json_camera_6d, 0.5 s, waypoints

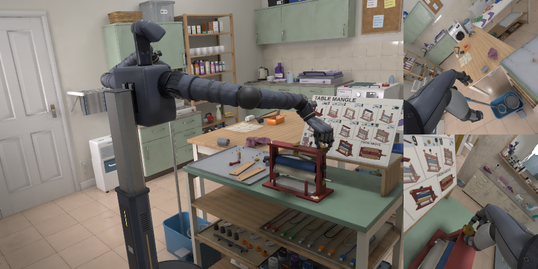R 534 53 1430, 9 96 26, 71 12 -69, 14, tips 12 27 124, 15 67 126, 7 44 68, -10 41 60, -21 40 54. L -226 -344 2065, 8 96 27, -74 24 -63, 75, tips 15 -2 125, 24 -92 125, 6 -92 126, -10 -40 66, -21 -40 59. Base. Camera 701, -8 -96 -26
{"right": {"position": [0.534, 0.053, 1.430], "rotation": [0.700, -0.246, 0.670, 0.709, 0.124, -0.695], "gripper": 0.014, "thumb": [0.012, 0.027, 0.124], "index": [0.015, 0.067, 0.126], "middle": [0.007, 0.044, 0.068], "ring": [-0.010, 0.041, 0.060], "little": [-0.021, 0.040, 0.054]}, "left": {"position": [-0.226, -0.344, 2.065], "rotation": [0.672, 0.145, -0.727, -0.737, 0.237, -0.634], "gripper": 0.075, "thumb": [0.015, -0.002, 0.125], "index": [0.024, -0.092, 0.125], "middle": [0.006, -0.092, 0.126], "ring": [-0.010, -0.040, 0.066], "little": [-0.021, -0.040, 0.059]}, "base": [0.000, 0.000, 0.000]}

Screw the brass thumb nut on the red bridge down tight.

{"right": {"position": [0.534, 0.055, 1.430], "rotation": [0.188, -0.270, 0.944, 0.978, -0.035, -0.204], "gripper": 0.020, "thumb": [0.015, 0.023, 0.124], "index": [0.015, 0.071, 0.126], "middle": [0.007, 0.044, 0.069], "ring": [-0.010, 0.041, 0.060], "little": [-0.021, 0.040, 0.055]}, "left": {"position": [-0.226, -0.344, 2.064], "rotation": [0.671, 0.145, -0.727, -0.737, 0.237, -0.633], "gripper": 0.075, "thumb": [0.015, -0.002, 0.125], "index": [0.024, -0.092, 0.125], "middle": [0.006, -0.092, 0.126], "ring": [-0.010, -0.040, 0.066], "little": [-0.021, -0.040, 0.059]}, "base": [0.000, 0.000, 0.000]}
